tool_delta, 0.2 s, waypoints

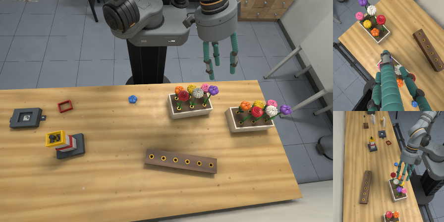R 217 422 349, 40 90 -19, 5 -23 -97, 61. Base. Camera 730, 8 91 41, 100 -9 0

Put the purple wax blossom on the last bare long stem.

done
